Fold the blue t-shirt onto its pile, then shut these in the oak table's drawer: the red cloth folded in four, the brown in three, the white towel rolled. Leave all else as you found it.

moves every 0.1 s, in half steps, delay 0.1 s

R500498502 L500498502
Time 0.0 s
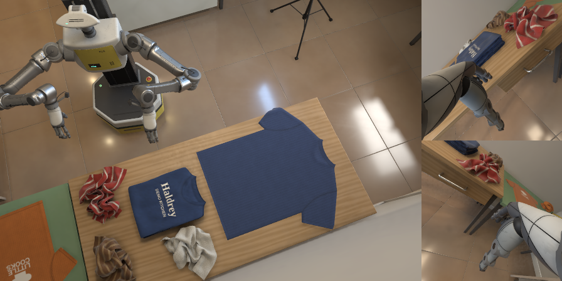C570 R301904414500600500515500401104t509490633i525612635m507613635r489613631e214878446 L420895403500600500485500599104t509510633i525388635m506387635r489387631e474889481

R500496502 L500496502
R500490502e502494498 L500490502e498494498
R500484502e500486500 L500482502e498486498
R500476502e500478500 L500476502e498478498
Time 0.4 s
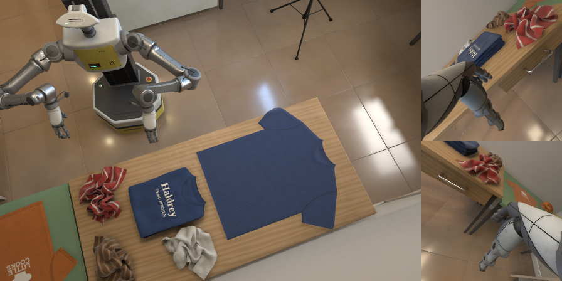C570 R301902414500600500515500401104t509490633i525612635m507613635r489613631e214877446 L420894403500600500485500599104t509510633i525388635m506387635r489387631e474888481

R500470502e500472500 L500470502e498472500
R500462502e502466498 L500462502e498464498
R500456502e502462498 L500454502e498460498
R500450502e502458498 L500448502e497458496
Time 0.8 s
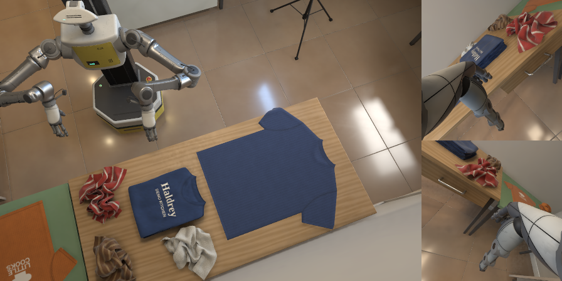C570 R301895414500600500515500401104t509490633i525612635m507613635r489613631e214871446 L420887403500600500485500599104t509510633i525388635m506387635r489387631e474882481

R500448502e502456498 L498448502e497456496
R500450502e502456498 L500450502e498454498
R500452502e502456498 L500452502e498454498
R500454502e500458498 L500454502e498458498
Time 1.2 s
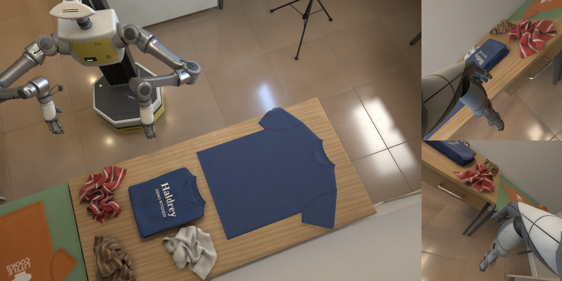C570 R301884414500600500515500401104t509490633i525612635m507613635r489613631e214861446 L421876403500600500485500599104t509510633i525388635m506387635r489387631e474871481

R500456502e500460500 L500456504e498460498
R500456502e500460498 L500456502e498460498
R500460502e500462500 L500460502e498462498
R500462502e500464500 L500462502e498464500
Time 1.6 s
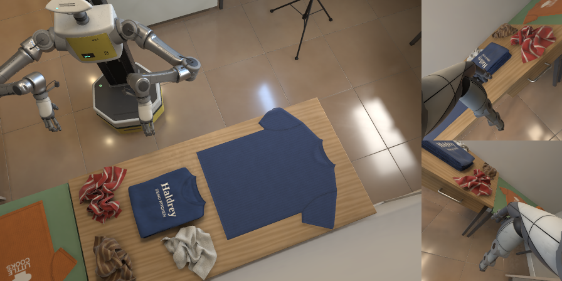C570 R301875414500600500515500401104t509490633i525612635m507613635r489613631e214851446 L420866403500600500485500599104t509510633i525388635m506387635r489387631e474862481

R500458502e502462498 L500458502e498460498
R500458502e502462498 L500458502e498460498
R500456502e502462498 L500456502e498460498
R500456502e500460500 L500456502e498460498
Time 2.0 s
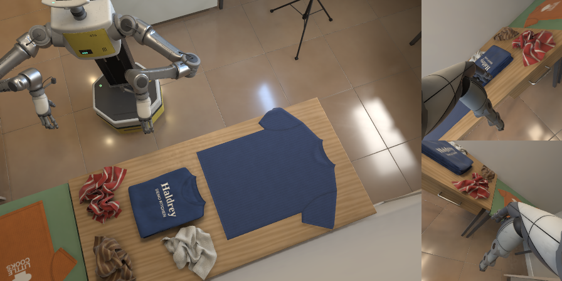C570 R301865414500600500515500401104t509490633i525612635m507613635r489613631e214840446 L421856403500600500485500599104t509510633i525388635m506387635r489387631e474851481

R500456504e500460500 L500456504e498460498
R500458504e500462500 L500458504e498460498
R500456502e502460498 L500456502e498458498
R500454502e502458498 L500454502e497460496
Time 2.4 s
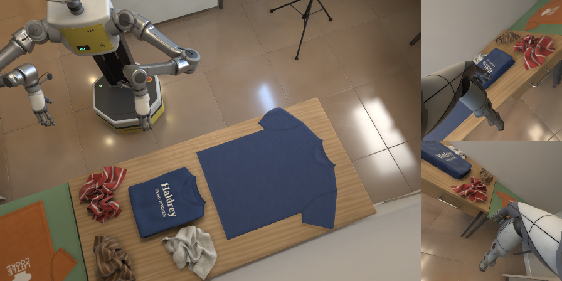C570 R301857414500600500515500401104t509490633i525612635m507613635r489613631e214833446 L421848403500600500485500599104t509510633i525388635m506387635r489387631e474844481

R500458502e502460498 L500456502e498460498
R500458502e500462498 L498458502e498460498
R500456502e502460498 L500456502e498460498
R500456502e502460498 L500456502e498460498
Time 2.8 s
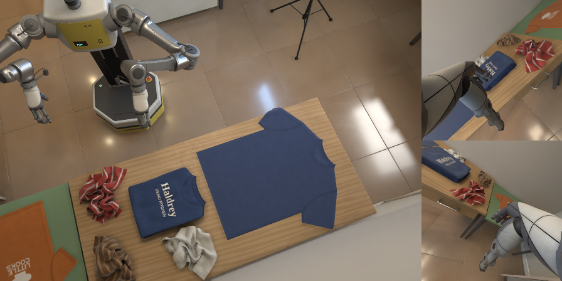C570 R301847414500600500515500401104t509490633i525612635m507613635r489613631e214824446 L420839403500600500485500599104t509510633i525388635m506387635r489387631e474834481

R500458502e500462500 L500458504e498460498
R500456502e500462500 L500456504e498460498
R500456504e500460500 L500454502e498458498
R500456504e502458498 L500454502e498458498
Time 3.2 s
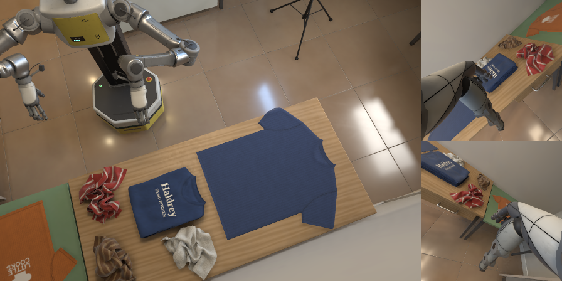C570 R301837414500600500515500401104t509490633i525612635m507613635r489613631e214812446 L420828403500600500485500599104t509510633i525388635m506387635r489387631e474822481

R500456502e502460498 L500456502e498458498
R500456502e502460498 L500456502e498460498
R500456502e500460500 L500456502e498460498
R500460502e500462500 L500460504e498462498
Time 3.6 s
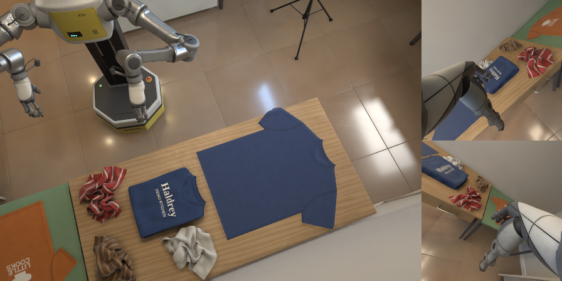C570 R301828414500600500515500401104t509490633i525612635m507613635r489613631e214805446 L421820403500600500485500599104t509510633i525388635m506387635r489387631e474815481

R500466502e500468500 L500466504e498466500
R500474504e500474500 L500474502e498474500
R500482504e500482500 L498482502e500482500
R500490502 L500490502
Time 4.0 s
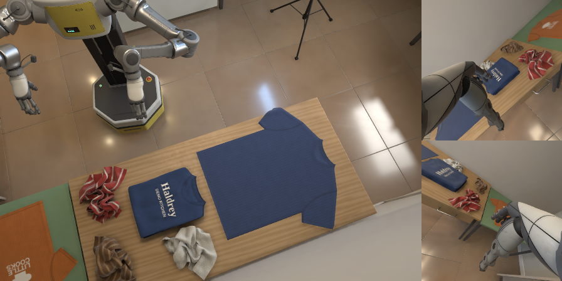C570 R301822414500600500515500401104t509490633i525612635m507613635r489613631e214797446 L420814403500600500485500599104t509510633i525388635m506387635r489387631e474808481

hold
L500496502
hold
hold
B501501500
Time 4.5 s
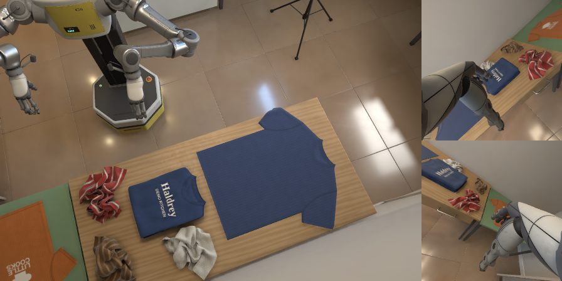C570 R301821414500600500515500401104t509490633i525612635m507613635r489613631e214796446 L420813403500600500485500599104t509510633i525388635m506387635r489387631e474806481

B502505501
B504510502
B507516502
B510521503
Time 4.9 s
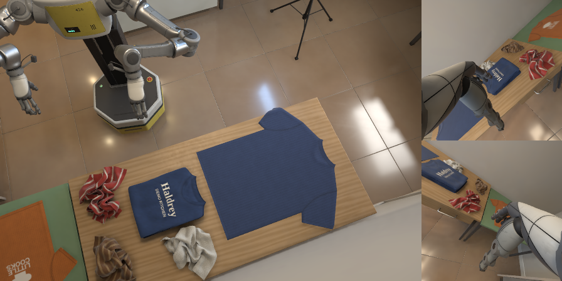C570 R303821413500600500515500401104t509490633i525612635m507613635r489613631e217796445 L422813403500600500485500599104t509510633i525388635m506387635r489387631e477806481

B512527504
B514532505
B516536506
B518540507
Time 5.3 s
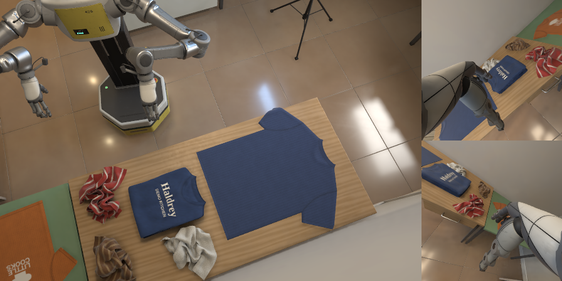C570 R319821409500600500517500401104t509490633i525612635m507613635r489613631e235796438 L439813400500600500484500599104t509510633i525388635m506387635r489387631e494806479

B520545507
B522549507
B524552508
B525556509
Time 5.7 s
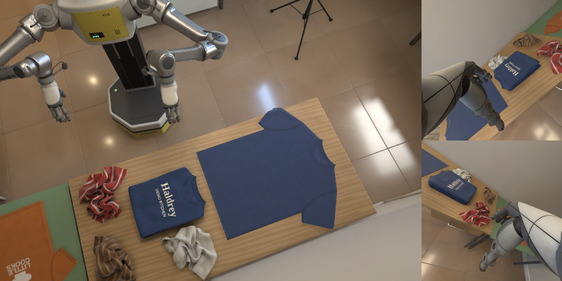C570 R340821404500600500518500402104t509490633i525612635m507613635r489613631e253796432 L460813397500600500482500598104t509510633i525388635m506387635r489387631e511806477

B526559510
B527561510
B528563510
B529565510
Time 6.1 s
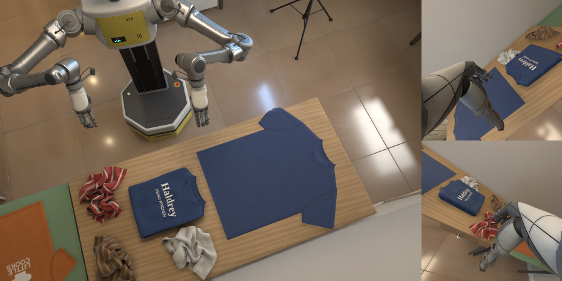C570 R372821396500600500521500402104t509490633i525612635m507613635r489613631e283796423 L492813393500600500479500598104t509510633i525388635m506387635r489387631e540806475

B529565510
B529566510
B530567511
B530566511
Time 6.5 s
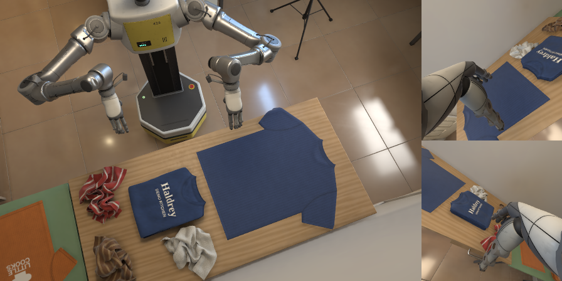C570 R407821389500600500524500403104t509490633i525612635m507613635r489613631e318796413 L527813390500600500476500597104t509510633i525388635m506387635r489387631e573806473

B529565510
B528564510
B528562510
B527561510
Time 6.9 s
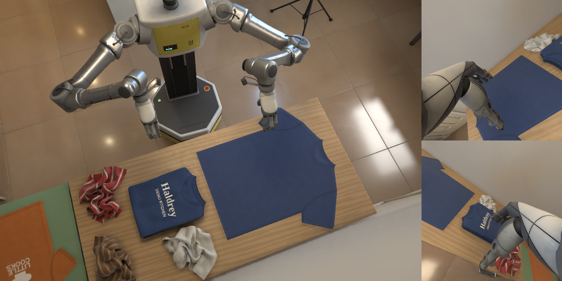C570 R443821383500600500527500404104t509490633i525612635m507613635r489613631e352796404 L563813388500600500473500596104t509510633i525388635m506387635r489387631e606806472

B526559509
B524555508
B523551508
B522548508
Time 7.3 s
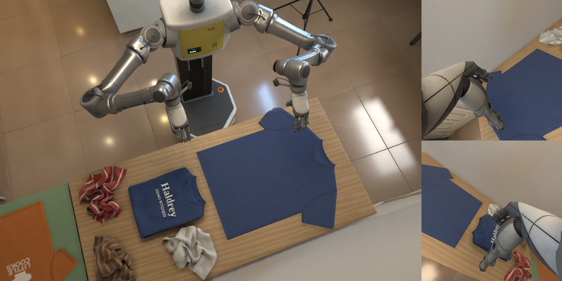C570 R475821379500600500530500405104t509490633i525612635m507613635r489613631e384796397 L595813387500600500470500595104t509510633i525388635m506387635r489387631e635806473

B520544507
B518540506
B516535506
B513531505
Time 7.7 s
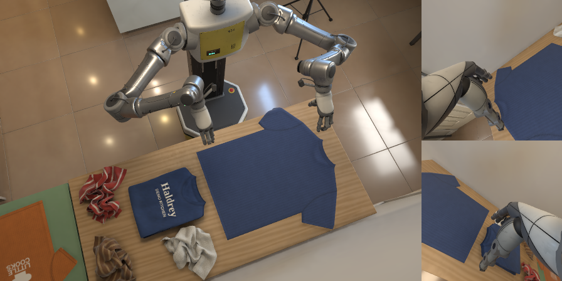C570 R500821376500600500532500405104t509490633i525612635m507613635r489613631e408796393 L619813387500600500468500595104t509510633i525388635m506387635r489387631e658806474

B511526504
B509520503
B507514502
B504509501
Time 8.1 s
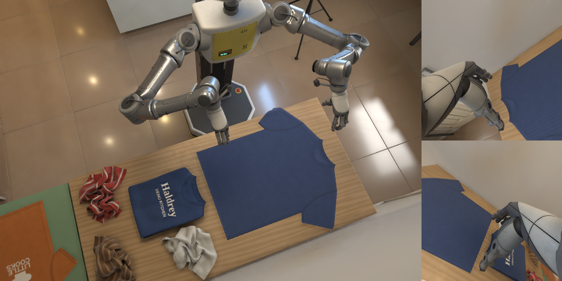C570 R514821376500600500533500406104t509490633i525612635m507613635r489613631e422796390 L634813388500600500467500594104t509510633i525388635m506387635r489387631e671806474

hold
hold
hold
hold
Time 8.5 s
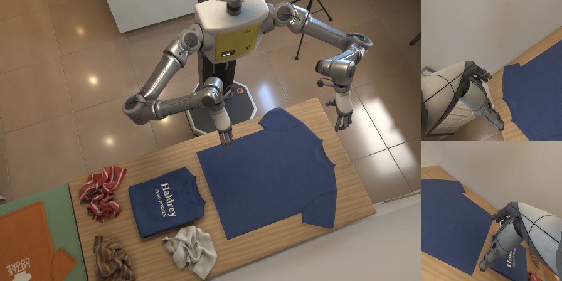C570 R516821375500600500534500406104t509490633i525612635m507613635r489613631e425796390 L636813388500600500467500594104t509510633i525388635m506387635r489387631e674806474

hold
hold
hold
hold
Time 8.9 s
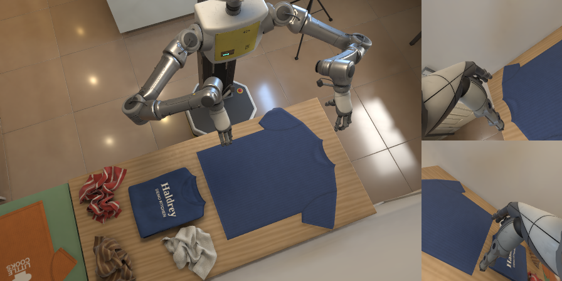C570 R516821375500600500534500406104t509490633i525612635m507613635r489613631e425796390 L636813388500600500467500594104t509510633i525388635m506387635r489387631e673806474

R490520503t500501500i500499500m500499500r500499500 L486522518t500499500i500501500m500501500r500501500
R480542500t501504501i500495501m500495500r500495500 L474548533t501495501i500505501m500505500r500505500
R476550499t501508501i500492501m500492500r500492500 L469558537t501492501i500508501m500508500r500508500
R478550501t502510500i500491500m500490500r500490500 L469556537t502490500i500510500m500510500r500510500
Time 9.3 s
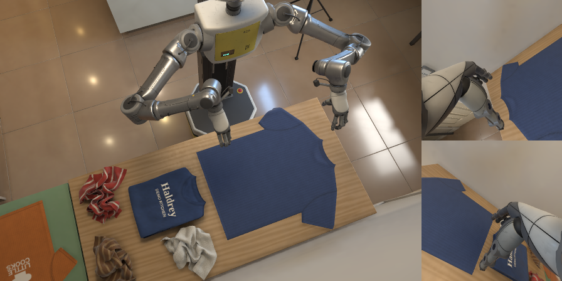C570 R514826375500600501534501406103t509492633i525610635m507611635r489611631e422798392 L633818391500600500467500594103t509508633i525390635m506389635r489388631e674810477

R480550500t502511500i500490500m500489500r500489500 L471558537t502490500i500510500m500511500r500511500
R478550499t502509500i500491500m500489500r500489500 L471558537t502491500i500510500m500511500r500511500
R478550499t502509500i500490500m500489500r500489500 L471556537t502491500i500510500m500511500r500511500
R478548499t502510500i500490500m500489500r500489500 L469556537t502490500i500510500m500511500r500511500
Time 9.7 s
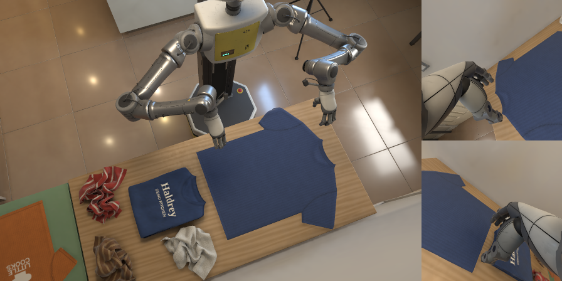C570 R510838374500600500534500406077t511504634i525598636m506598635r489598631e415802397 L627831399500600500466500594077t511496634i525403636m506402635r489402631e674818482

R478550499t502511500i500490499m500489500r500489500 L469558537t502489500i500510500m500511500r500511500
R480550502t502510500i500490500m500489500r500489500 L472556535t502490500i500510500m500511500r500511500e488554517
R482542502t502510500i500490500m500489500r500490500 L474548529500502500500t502490500i500511500m500511500r500511500e446624498
R484534500t501508500i500495500m500495500r500495500 L477540523t501492500i500506499m500505500r500505500e386694480
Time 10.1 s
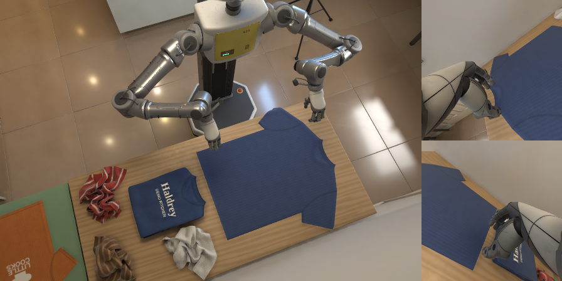C570 R505849374500600501534501406052t513516634i525585635m506584635r489584631e409806402 L620844406500600500467500594051t513483634i525415636m506416635r489416631e673827487

R486534498t500502500i500495500m500496500r500496500 L483538522t500498500i500505500m500504500r500504500e371676483
R482540498t500502500 L490526515502498498500t500498500i500502500e421592491
R480542502 Li500503500e473526493
R488526503t501510498i500494499m500497499 Lt501491498i500506498m500503499
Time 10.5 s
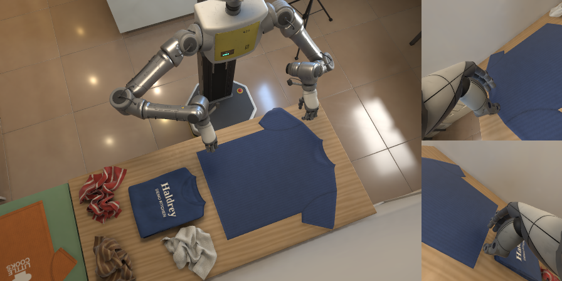C570 R501858373500600501534501406039t514522634i525578636m506577635r489578631e406809406 L616852410499600499467500594038t514478634i525423636m506423635r489422631e652860485

Rt500502500i500499500m500499500 Lt500498500i500499500m501500500
Rm500501500 Li500498500m500499500
hold
Rm500501500
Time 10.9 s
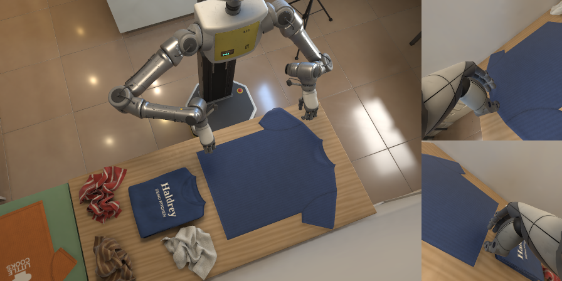C570 R500861373500600500534500406033t515527634i525575635m506576635r489577631e404809408 L617852410500600500467500594033t515474634i525424635m507424635r489423631e651860484

Ri500501500 L500498504
R502496504
hold
hold
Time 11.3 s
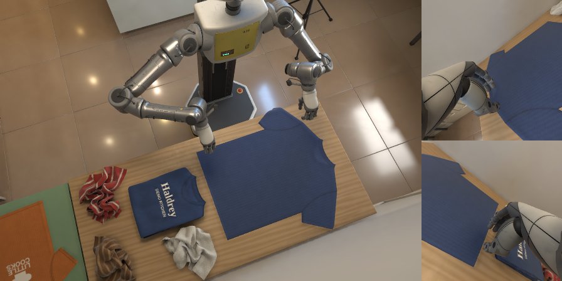C570 R500861373500600500534500406035t514525634i525577636m506577635r489577631e404809408 L616852410500600500467500594035t514475634i525423635m506423635r489423631e651860484

hold
R494520503 L502528504e519492528
R488542503498502500500 L501556508e524498553
R486550500 L503566512e507514557
R486550500 L503568510
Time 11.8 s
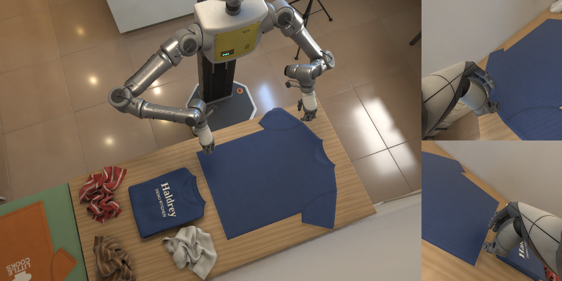C570 R499866373500600500533500406035t514525634i525577636m506577635r489577631e403811410 L617858411500600500467500594035t514475634i525423635m506423635r489423631e654859490

R486552500 L503568508
R486550500 L503566508
R486550500 L501568510
R486550500 L499564512500502500500e477530544
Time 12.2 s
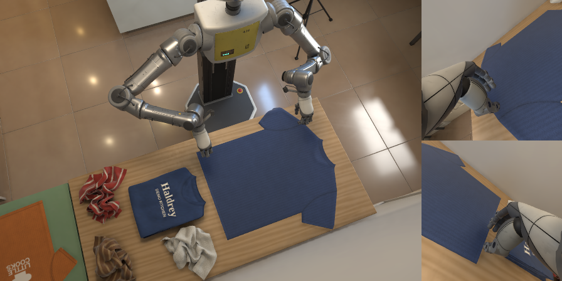C570 R496877373500600500533500406035t514525634i525577636m506577635r489577631e401816413 L617873412500600500467500594035t514475634i525423635m506423635r489423631e652865501

R490546501 L485558522e469534543
R492542501 L472550533e469530543
R494540503 L463546538e473524543
R494540503 L463546540e473522541
